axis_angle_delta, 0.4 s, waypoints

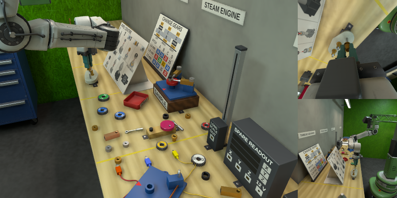R 587 494 115, 0 0 -100, -70 -72 0, 15. Base. Camera 477 -787 683, 29 79 -54, 94 -34 0

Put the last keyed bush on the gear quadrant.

position: 0.1 0.1 -0.8; rotation: 0.54 -0.21 0.81 0.2; gripper: 0.8
